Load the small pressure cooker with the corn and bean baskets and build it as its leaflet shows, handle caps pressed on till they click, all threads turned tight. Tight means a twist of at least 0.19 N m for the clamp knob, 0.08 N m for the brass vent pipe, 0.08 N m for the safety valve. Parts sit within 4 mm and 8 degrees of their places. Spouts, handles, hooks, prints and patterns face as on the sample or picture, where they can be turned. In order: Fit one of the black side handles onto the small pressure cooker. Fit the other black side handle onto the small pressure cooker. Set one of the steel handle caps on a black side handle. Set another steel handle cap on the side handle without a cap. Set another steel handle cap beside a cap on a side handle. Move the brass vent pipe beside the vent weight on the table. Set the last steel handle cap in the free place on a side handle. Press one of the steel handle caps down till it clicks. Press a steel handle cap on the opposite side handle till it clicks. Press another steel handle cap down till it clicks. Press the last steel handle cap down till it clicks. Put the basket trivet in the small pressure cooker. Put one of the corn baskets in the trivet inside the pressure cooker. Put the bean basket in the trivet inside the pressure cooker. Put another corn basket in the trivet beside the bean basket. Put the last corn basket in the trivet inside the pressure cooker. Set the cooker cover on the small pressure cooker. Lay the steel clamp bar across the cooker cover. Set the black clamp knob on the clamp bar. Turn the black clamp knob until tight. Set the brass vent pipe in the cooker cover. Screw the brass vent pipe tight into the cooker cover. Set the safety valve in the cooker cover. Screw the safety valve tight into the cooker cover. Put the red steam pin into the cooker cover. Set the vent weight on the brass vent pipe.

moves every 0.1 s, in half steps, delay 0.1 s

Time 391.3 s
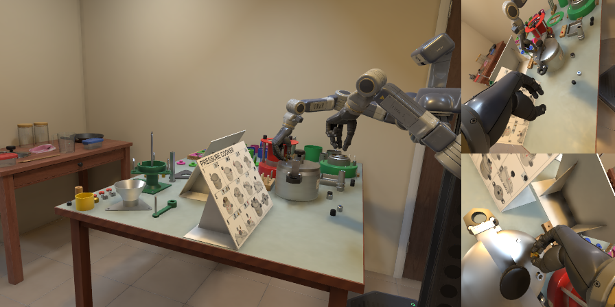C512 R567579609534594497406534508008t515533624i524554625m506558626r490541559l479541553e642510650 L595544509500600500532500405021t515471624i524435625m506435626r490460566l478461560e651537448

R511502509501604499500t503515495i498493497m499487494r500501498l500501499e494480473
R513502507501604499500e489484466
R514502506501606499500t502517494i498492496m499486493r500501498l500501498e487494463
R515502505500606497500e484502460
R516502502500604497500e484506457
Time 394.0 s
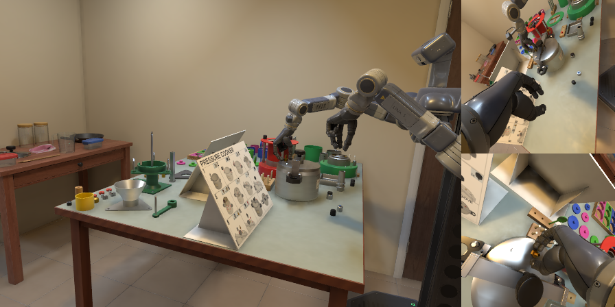C512 R568579609533594489411535530024t515527624i523566624m507566625r490541562l478540556e641509648 L595545509500600500532500405021t515471624i524435625m506435626r490460566l478461560e651537448

R502500493500396500500i500503501m500499500r500500502e497534511
R504502493500394500500r500500502
R507502493500394500500i501501501r500500502l500500501e492532494
R510502493499396499500r500500502l500500501e486532483
R511502495499396499500i501501502e485530476
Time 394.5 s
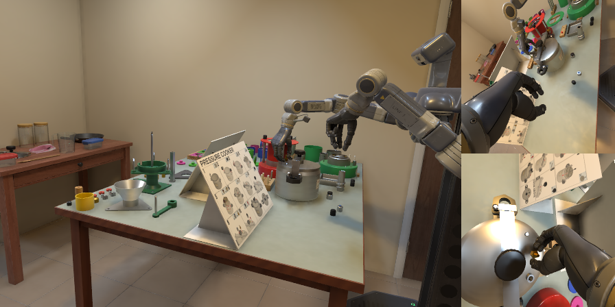C512 R568579608527594522427535441023t515528624i523567624m507565625r490540565l478540558e641516650 L595545509500600500532500405021t515471624i524435625m506435626r490460566l478461560e651537448

R511502497500394500500e481524466
R513502499500394500500l501499501e483516459
R514502500500398497500i501502501
R513502502501414499500
R511502503501436499500
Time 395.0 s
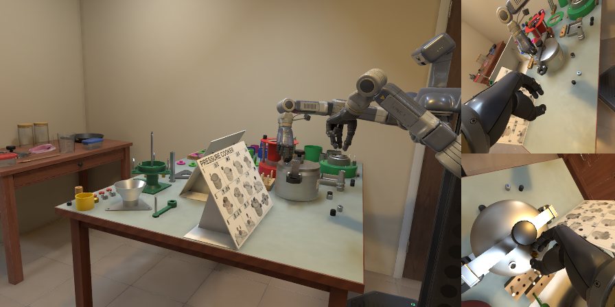C512 R568579608497594534508534406022t515528624i523564626m507565625r490540566l479539560e637522641 L595545509500600500532500405021t515471624i524435625m506435626r490460566l478461560e651537448

R510502504501464499500
hold
Ri501504500
hold
Rt500504500i501497500m500496500
R504502502501502499500i500497500
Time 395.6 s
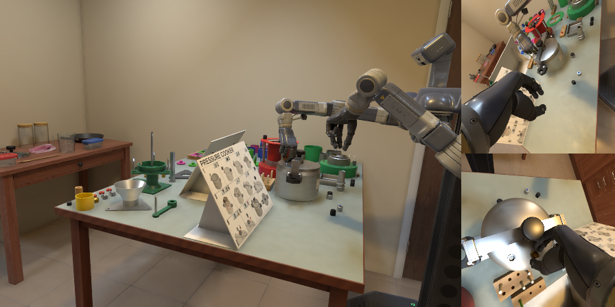C512 R569579608489594532529534411021t515528624i524565625m507564625r490540566l479539560e635523637 L595544510500600500531500405021t515471624i524435625m506435626r490460566l478461560e651537448

Rt500504500i500496500m500495500
Rt500499500i500495500m500495500
R504500502500502500500i500496500m500495500
R504500502500504500500i500496500m500495500
R503498503500506500500i500495500m499500500
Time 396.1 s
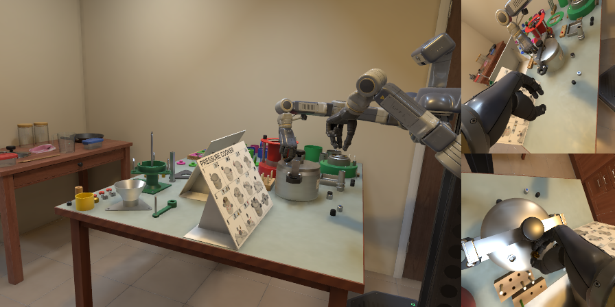C512 R569579608490594533528534410014t515529624i524558625m507558625r490540566l479539560e635523637 L595545509500600500532500405021t515471624i524435625m506435626r490460566l478461560e651537448

R503498503500524500500
R500500503500546500500i499498500m500499499
R497500503500574500500t501507499i499498499m500495499r500500499l500500499e511492531
R496498504501594501500t501512497i498496498m500493498r500500497l500500497
R494498506501604501500t502516495i498494497m499491496l501500497
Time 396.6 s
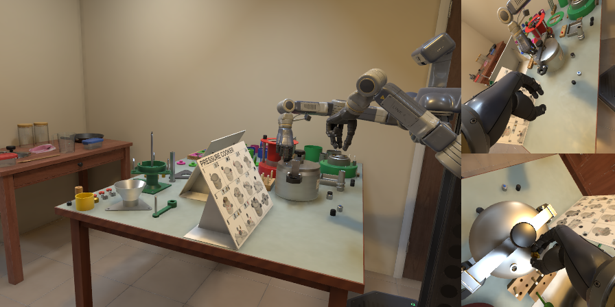C512 R569579608506594534486535407011t515531624i524555625m506558626r490540566l479539559e637522642 L595544509500600500532500405021t515471624i524435625m506435626r490460566l478461560e651537448

R496500507500606500500t502516495i498493497m499489495r500500497e519480534
R497500508500606500500m499488494r500500497l501501497e516472526
R498500510501604501500e514468517
R501500510501604501500r500500497e510466507
R503500511500606500500t501514495r500500497l500500498e506468497
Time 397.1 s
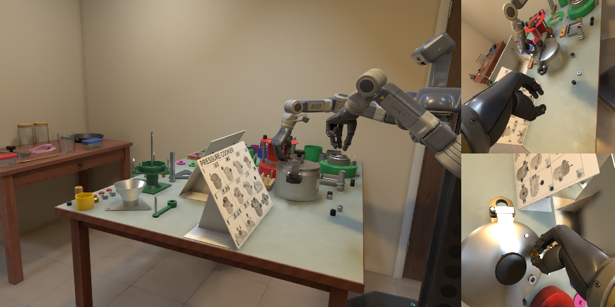C512 R567579608531594514414534462008t515533623i523554624m506558626r490540561l479540555e641516650 L595545509500600500532500405021t515471624i524435625m506435626r490460566l478461560e651537448

R505500511500606500500e502468487
R508500512501606499500m500487494r500501497l500500498e496474479
R511500509501604499500e492480472
R513500507501604499500e491486467
R514500506501606499500i499494498m499486493r499501499l500501499e487494463
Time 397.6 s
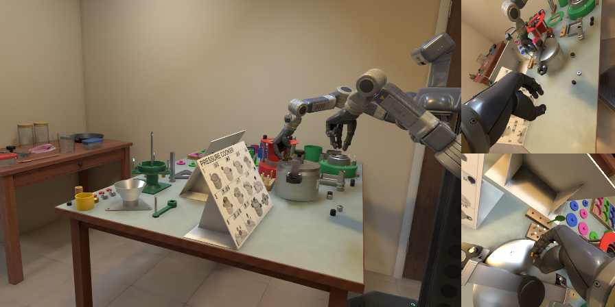C512 R567579610528594481422534552008t515534623i523554625m507559626r490541557l479540552e641508647 L594545510500600500532500405021t515471624i524435625m506435626r490460566l478461560e651537448

R517500503500606497500e484500460
R517500500500604497500e484506457
R517500498500600497500t499513496r500501499l500501499e484512457
R516500496500584497500e485518464
R513500496499564499500e488514473
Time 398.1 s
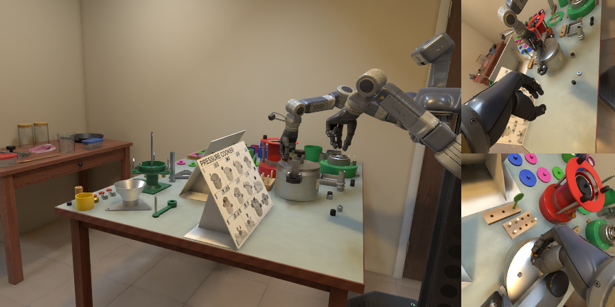C512 R568579610500594466499534594008t516533623i523554625m507558626r490542556l478541551e638507638 L595545510500600500531500405021t515471624i524435625m506435626r490460566l478461560e651537448

R511500495499534499500
R509500495i499496498r500501500
R509500495499500499500
hold
hold
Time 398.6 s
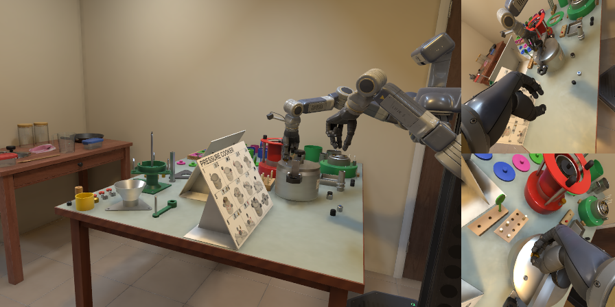C512 R568579611492594467521534592008t515533624i523554624m507558626r490543556l478542551e637508635 L595545510500600500532500405021t515471624i524435625m506435626r490460566l478461560e651537448

R504498502500500500500
hold
hold
hold
R504498502500500500500i500497499
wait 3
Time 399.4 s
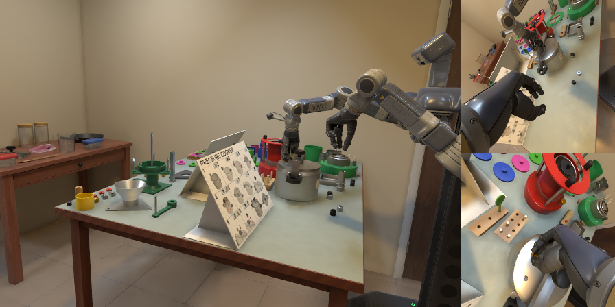C512 R568579611492594468521533592008t515533624i523553624m507557626r490543556l478542551e637508635 L595545509500600500532500405021t515471624i524435625m506435626r490460566l478461560e651537448

Ri500499500
R506500497499498499500t499507498m499494497
R506500494499492499500t500499500i500500499m500501500
R506500494499474499500t500498500i500501500m500502500
R504500496499450499500t500497500i500503500m500503500
R499500496497424500500t499496500i500503500m500504500e508492523
R496502496497404500500t499495500i500507500m500507500r500499502l500499502
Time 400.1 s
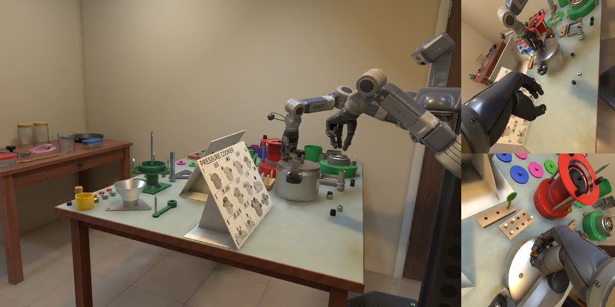C512 R569579610502594466495534594013t516530624i524557625m507560626r490543556l478542551e638508637 L595545510500600500531500405021t515471624i524435625m506435626r490460566l478461560e651537448

R496502496500396500500t499497501i500508500m500505500r500497504l500499503e512498533
R496500496500394500500t500500501i499508500r500498507l501497504
R496500496499394501500i499507500m500503500l501499505e509510533
R497502494499394501500i499506501r500500504
R499500493499394501500r500500502l500500503e505520526
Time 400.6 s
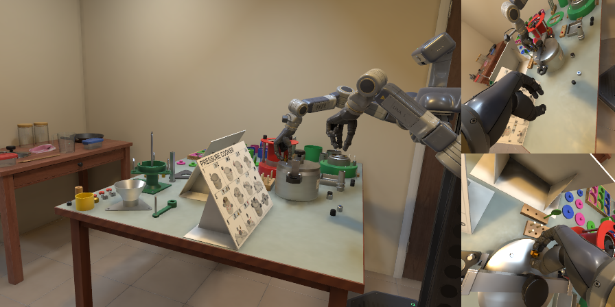C512 R568579609530594483419535547022t515528625i523565624m507565625r490541563l479539556e641508646 L595545509500600500532500405021t515471624i524435625m506435626r490460566l478461560e651537448

R502502493499396501500i501504502r500500502
R503502492500396500500r500500502l500500502e497534511
R506502492500394500500e494532503
R507504490499394499500m500499500e492536494
R510504493499396499500i502504501e486536486
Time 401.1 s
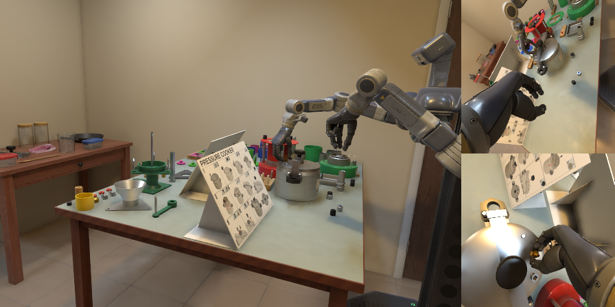C512 R568579609530594516417534457023t515528625i523566625m507566625r490541566l478539559e641514650 L595545509500600500532500405021t515471624i524435625m506435626r490460566l478461560e651537448

R511504495499394499500e485532476
R513504496499394499500e480528464
R514504497500394500500e480522459
R513504499500398500500e483514453
R513502502500416497500i501504502
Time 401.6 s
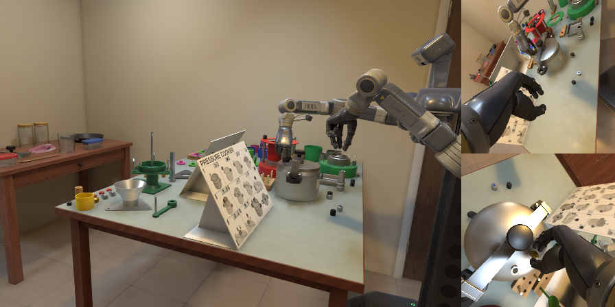C512 R568579608502594534492534406022t515528625i524565625m507565625r490541566l478539559e638521644 L595545509500600500531500405021t515471624i524435625m506435626r490460566l478461560e651537448

R511502503500436497500
R508504503501464499500
hold
Ri501505501
hold
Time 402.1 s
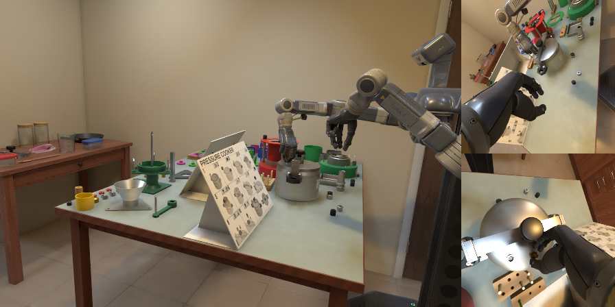C512 R569578608489594532529534410022t515528625i524565626m507565625r490541566l478539559e635523637 L595544509500600500532500405021t515471624i524435625m506435626r490460566l478461560e651537448

Rt500506499i501497500m500496500
Rt500506500i500494500
R506504503501502499500t500506500m500495500
Rt500499500i500494500m500495500
R504502502500504500500i500494499m500495500
Ri500493499m500495500
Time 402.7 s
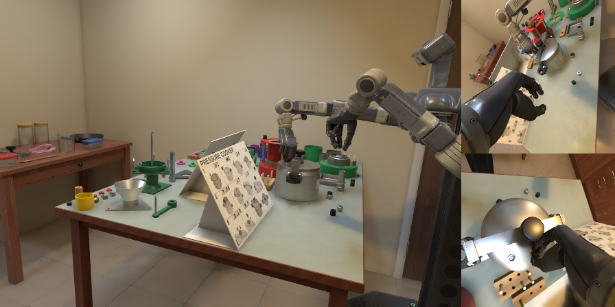C512 R569579608490594532528534410012t515531625i524557626m507558625r490541566l478539559e635523637 L595544510500600500531500405021t515471624i524435625m506435626r490460566l478461560e651537448

R504500502500506500500i499499500m500495500
R503500503501524499500t501506499i499498499m499499499
R498500504501548499500t502514497i498496498m499497498r500500498l500500498
R497500506500574500500t503520494i498492497m499494496r500500497e509496533
R496500504499594501500t502512497i499494498m500495498l501500497
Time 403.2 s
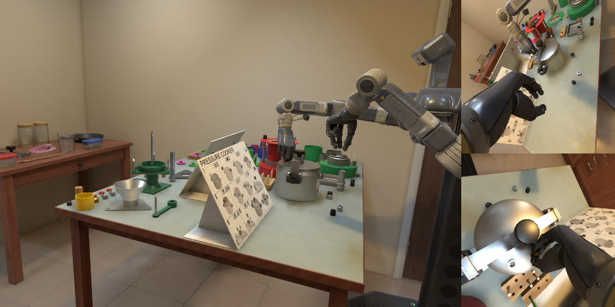C512 R569579608499594535504535406009t514532624i524556626m506557625r490541565l478539558e636523639 L595544509500600500532500405021t515471624i524435625m506435626r490460566l478461560e651537448

R496502504500604500500t502508497r500500497e519482540
R497502506500606500500m500494497r500500497l501501498
R498502507500606500500t502508498l500501498
R500502508500606500500e514470517
R501502510500606500500r500501498l500500499
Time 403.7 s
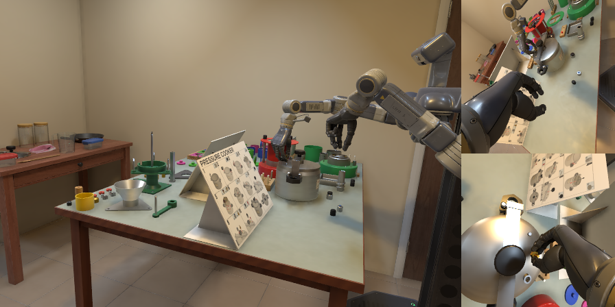C512 R567579608530594517419534453009t514533624i524556625m506558625r490541561l479540555e641516650 L595545509500600500532500405021t515471624i524435625m506435626r490460566l478461560e651537448

R504502510501606499500t503508498i499496499m500495498
R507502510501606499500t503506499m500495498r500501500e500468486
R508502509501606499500e498468477
R510502507501606499500e494480473
R511502506500606500500e489486469
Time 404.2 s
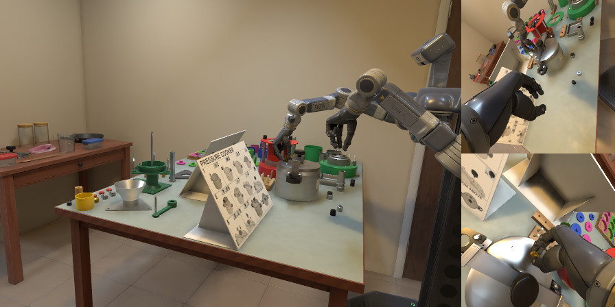C512 R567579609532594487413535535009t514533624i524556626m507558625r490542560l479540554e642509648 L595545510500600500532500405021t515471624i524435625m506435626r490460566l478461560e651537448

R511502506501606499500r500499501l500500501e488490462
R513502505501606499500e485498459
R513502502501606499500e484510460
R513502499501602499500e484516460
R511502497501584499500e487514463
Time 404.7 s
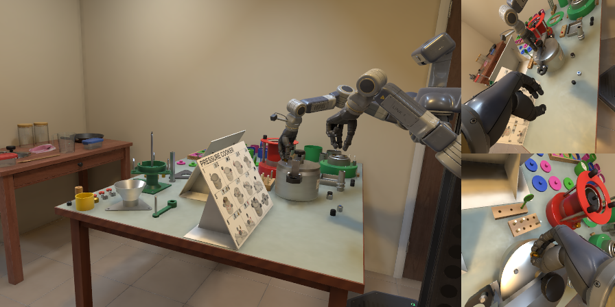C512 R568579610506594466483534592009t515533624i524556626m507558625r490541561l478540555e639507640 L595544509500600500532500405021t515471624i524435625m506435626r490460566l478461560e651537448

R510502496500564500500e489510471
R509502497500536500500e493508484
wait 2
R503498500500500500500
hold
R503500500
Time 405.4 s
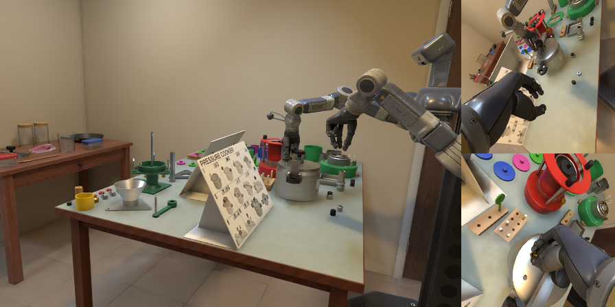C512 R569579610493594467520534592009t515533624i524556626m507557625r490541561l478540555e637508635 L595544510500600500532500405021t515471624i524435625m506435626r490460566l478461560e651537448

hold
R503498500
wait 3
Rt501506498
R503500500t500503499i499498499m500498499
R503502497499494499500t500499500i500501500m500501500
R503502497499476499500t500498500i500502500m500502500
R500502497500454500500t500497500i500503500m500503500
R497502497500428500500t500496500i500504500m500504500e508492520
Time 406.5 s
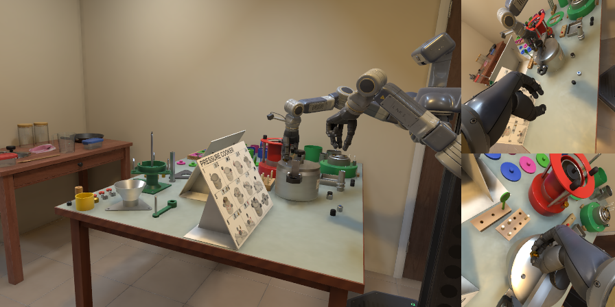C512 R569579610499594466503534594013t515531624i524558626m507559625r490541561l478540555e638508637 L595544509500600500532500405021t515471624i524435625m506435626r490460566l478461560e651537448

R496502498499406499500t500495500i500509500m500506500r500500502l500500501
R496502498497398500500t500498500i500509499m500505500l500499502e512494533
R496504496499398501500i500509499l501499503
R496502496500400500500i500508500r500500502
R497502494500400500500m500502501l500500502e508514528
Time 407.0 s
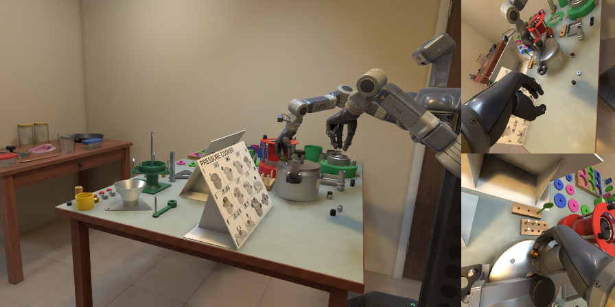C512 R568579609525594476433535565022t515528624i523565624m506564625r490541563l479539557e640506643 L595544509500600500532500405021t515471624i524435625m506435626r490460566l478461560e651537448

R500502494499398501500i500505502r500500502l500500502
R502502493499398501500
R503504494500398500500i501504502r500500502e500528514
R504506493499402499500
R507504493499418499500i502503502
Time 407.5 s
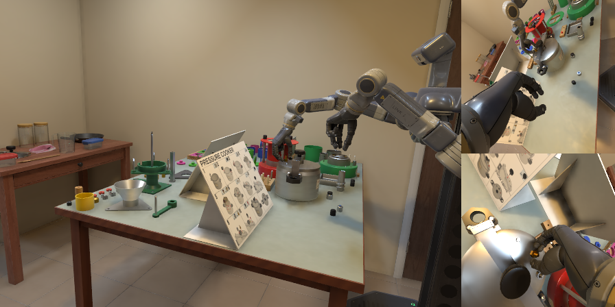C512 R568579609534594507408534482023t515528624i523566625m506566626r491541566l479539560e642512650 L595544510500600500532500405021t515471624i524435625m506435626r490460566l478461560e651537448

R507504496500438500500
R506506500500466500500
R506506500499488499500i502504501
hold
hold
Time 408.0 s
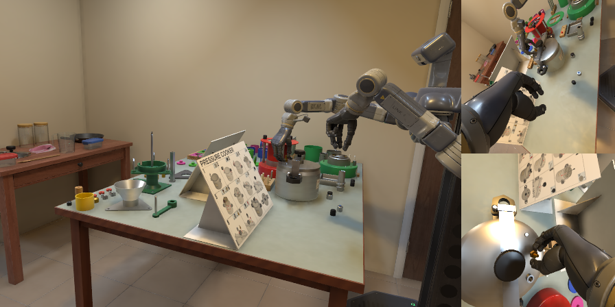C512 R567579608528594519421534449023t515528624i524565625m506566626r491541566l479539560e641517651 L595544509500600500532500405021t515471624i524435625m506435626r490460566l478461560e651537448

Rt500504500i501498501m500495500
R506506500501502499500t500505500i500496500m500494499
Ri500495500m500494500
R506504503t500504500i500495500m500494500
R504502504499502499500t501499500i500496500m500495500
R504502504499506499500i500495500m500499500
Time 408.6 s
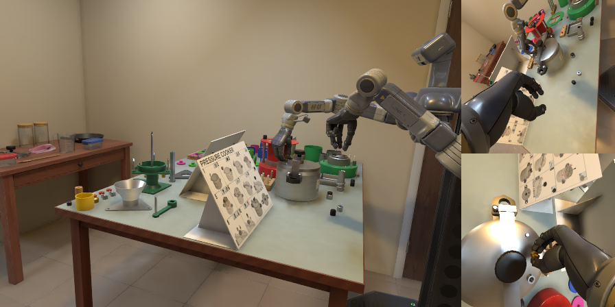C512 R568579608529594519421534449012t514532624i524559625m507559626r491541566l479539560e641517650 L595545509500600500532500405021t515471624i524435625m506435626r490460566l478461560e651537448

R504502504500514500500i500494500e499494499
R504502504501522499500t500505499i499499499m500497498
R506500506500530500500t501513497i498497498m499493497r500500498l500500498
R506500506500530500500t501511497i498499498r499500497
R504502504500518500500t502508498m499494498l500500497
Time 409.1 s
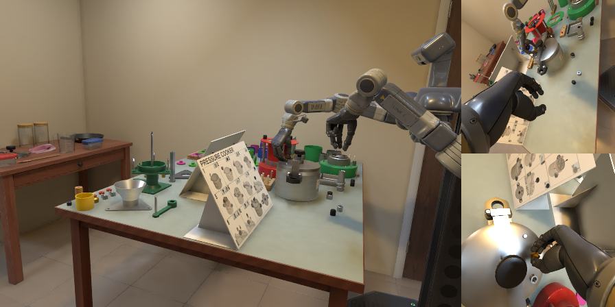C512 R568579608531594514414534462011t514532624i524556625m507559626r491541566l479539559e641515651 L595545509500600500532500405021t515471624i524435625m506435626r490460566l478461560e651537448

R504502504i500497499m500493497r500500497
Rl500501498
Rt501506498
Rt500505499m500495498
Rt500502500i499499500m500498500l500499500
Rt500499500i500501500m500501500r500500501l500499501
Rt500498500i500503500m500503500
R506502503501496499500t500497500i500504500m500504500
